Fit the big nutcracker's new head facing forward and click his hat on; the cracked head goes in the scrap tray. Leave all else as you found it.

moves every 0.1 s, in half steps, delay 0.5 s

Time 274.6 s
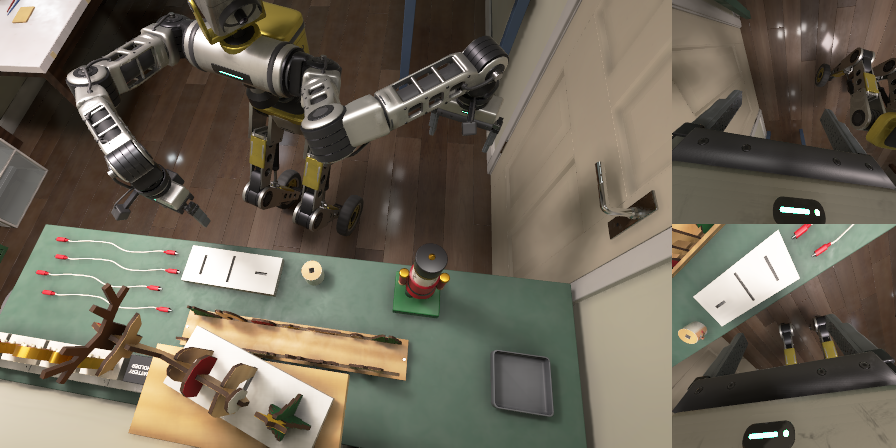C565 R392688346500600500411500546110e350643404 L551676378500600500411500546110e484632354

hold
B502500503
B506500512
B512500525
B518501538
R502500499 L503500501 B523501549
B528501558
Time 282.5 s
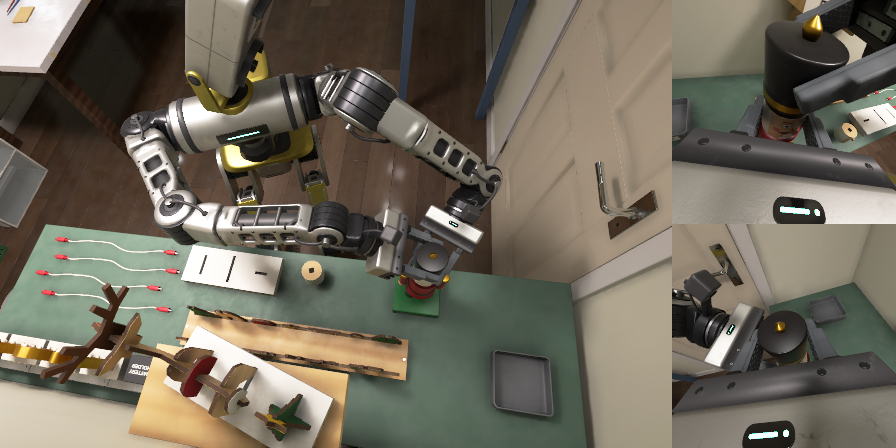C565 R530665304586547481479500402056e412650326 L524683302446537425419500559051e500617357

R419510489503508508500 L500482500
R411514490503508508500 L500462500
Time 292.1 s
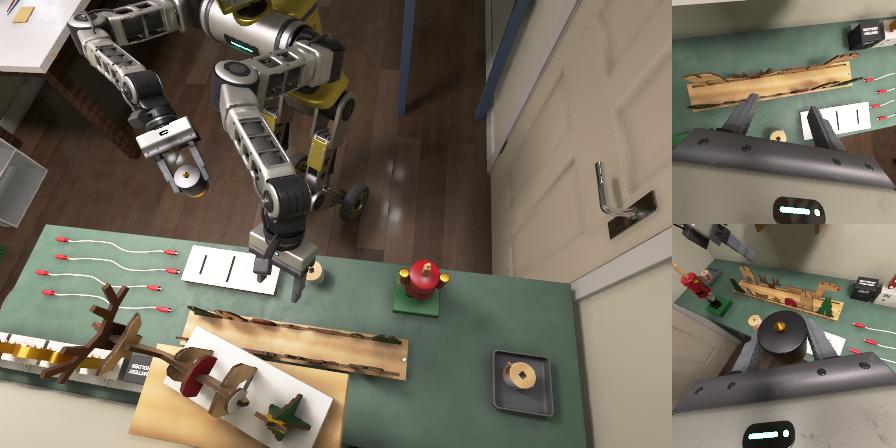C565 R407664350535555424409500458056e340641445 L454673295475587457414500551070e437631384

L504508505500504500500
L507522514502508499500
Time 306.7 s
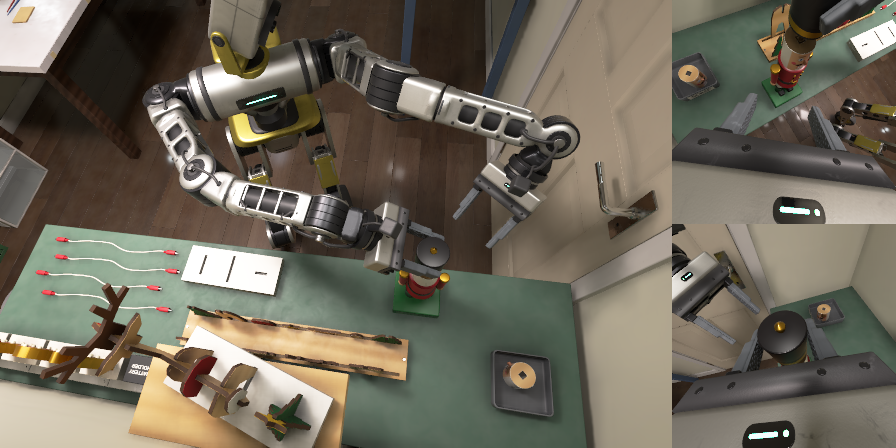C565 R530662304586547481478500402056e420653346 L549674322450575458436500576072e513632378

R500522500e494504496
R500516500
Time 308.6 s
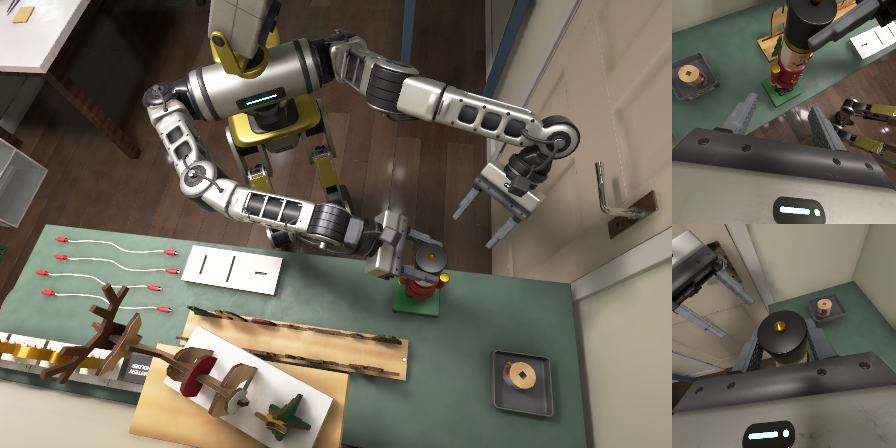C565 R530668304586547481478500402056e419656345 L549674322450575458436500576072e513632378

R486494503
R470484505
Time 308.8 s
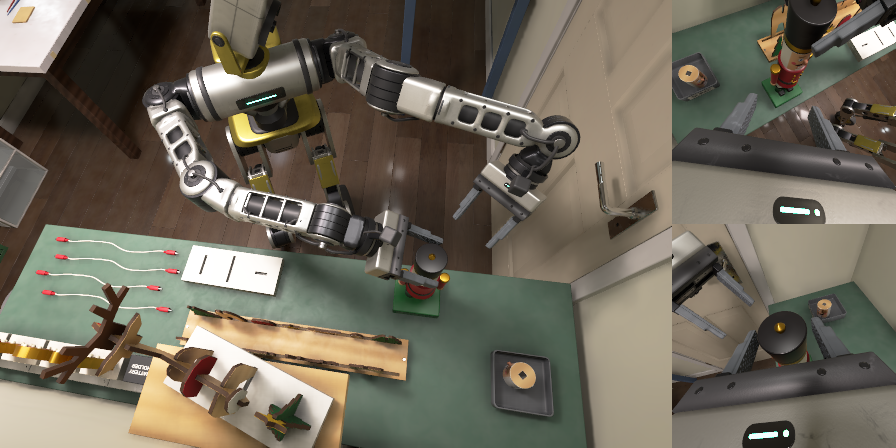C565 R530668304586547481478500402080e419656345 L549674322450575458436500576072e513632378

R452476509
R435468513
R425466516
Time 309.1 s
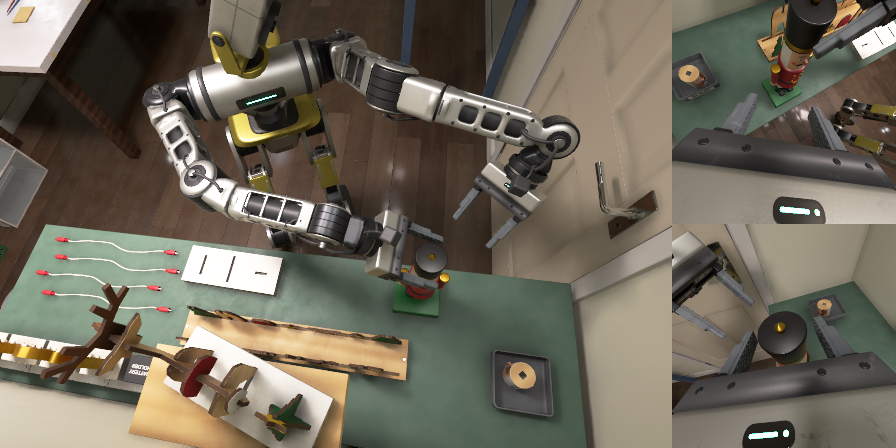C565 R530668304586547481478500402080e418656345 L549674322450575458436500576072e513632378

R419466518e412472481
R421470518
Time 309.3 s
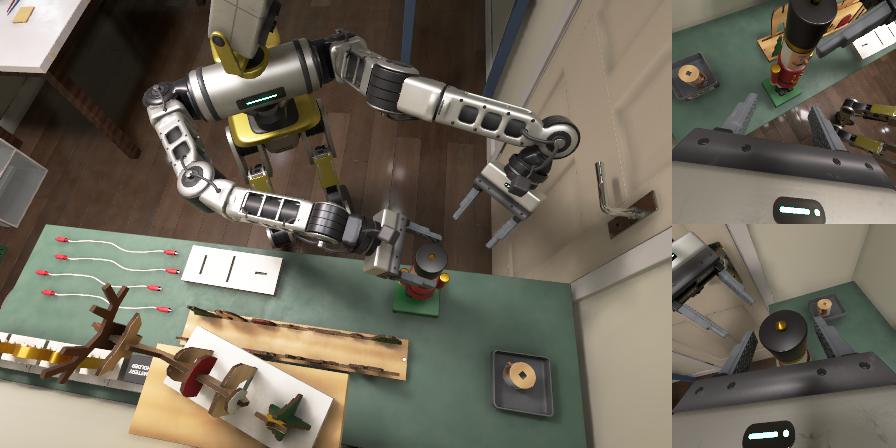C565 R528667305586547481478500402080e414655343 L549674322450575458436500576072e513632378

R441478513
R467488508
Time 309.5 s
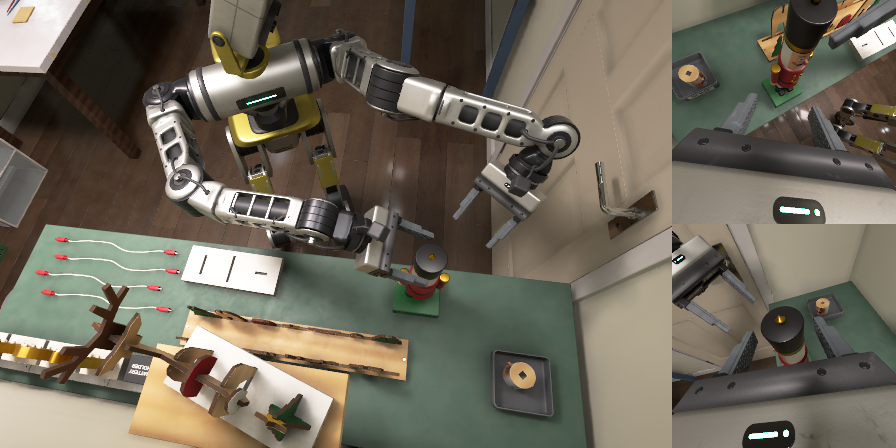C565 R522664306586547481478500402080e406653340 L549674322450575458436500576072e513632378

R489496504
hold
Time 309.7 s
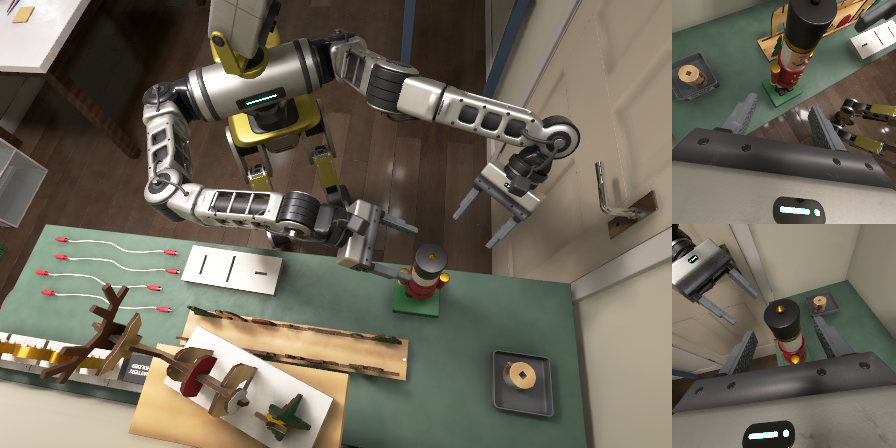C565 R514660308586547481478500402080e396651338 L549674322450575458436500577072e513632378

R500500500
hold
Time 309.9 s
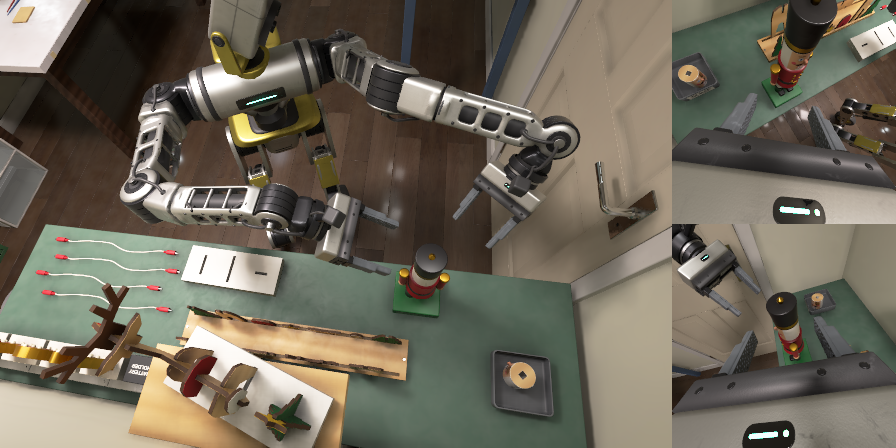C565 R505657310586547480478500402080e389649337 L549674322450575458436500577072e513632378

hold
hold
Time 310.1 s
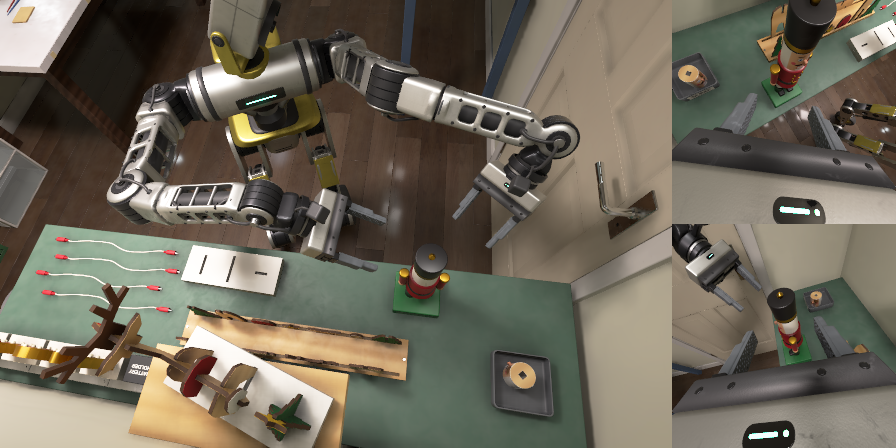C565 R503656310586547481478500402080e387649337 L549674322450575458436500576072e513632378

hold
hold
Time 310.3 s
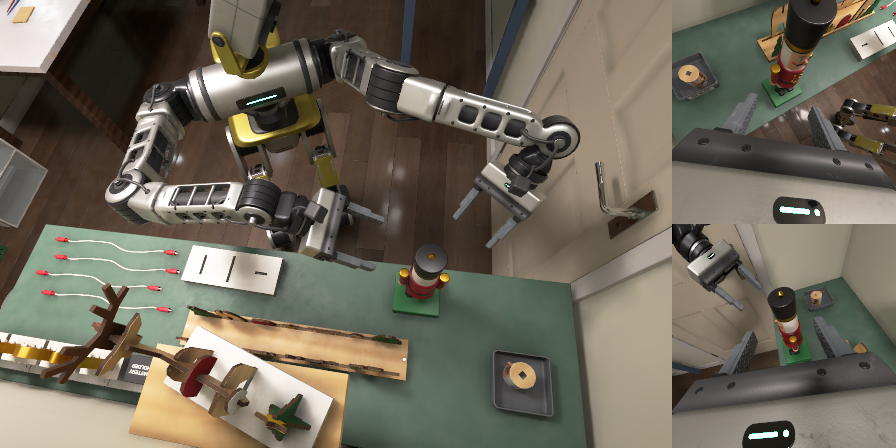C565 R503656310586547481478500402080e387649337 L549674322450575458436500576072e513632378

hold
hold
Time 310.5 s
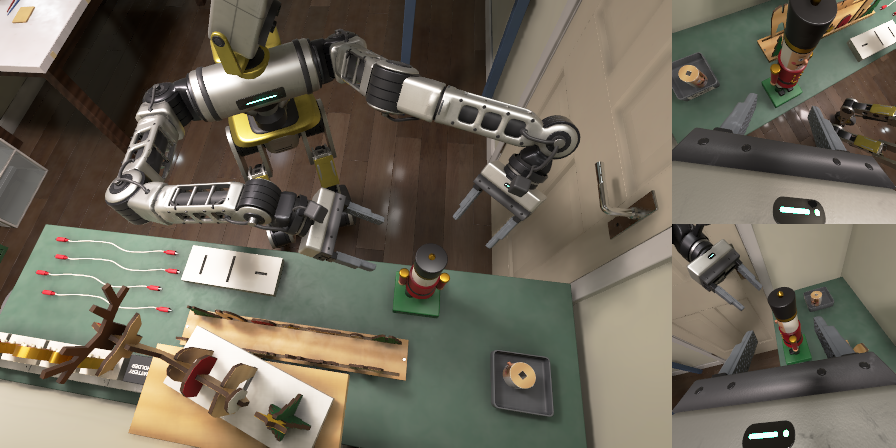C565 R503656310586547481478500402080e387649337 L549674322450575458436500576072e513632378

hold
hold
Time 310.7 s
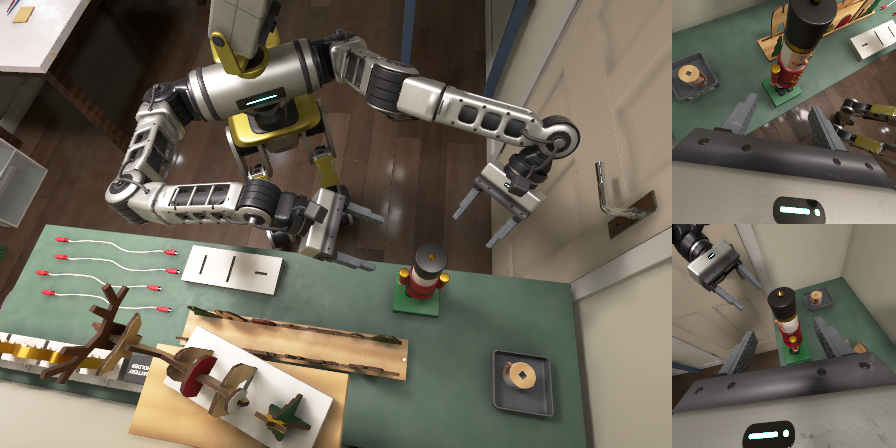C565 R503656310586547481478500402080e387649337 L549674322450575458436500576072e513632378

hold
hold
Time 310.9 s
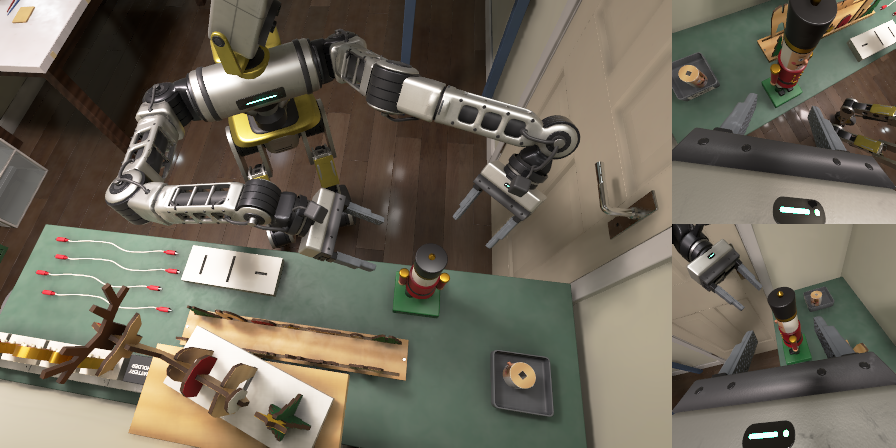C565 R503656310586547481478500402080e387649337 L549674322450575458436500576072e513632378

done
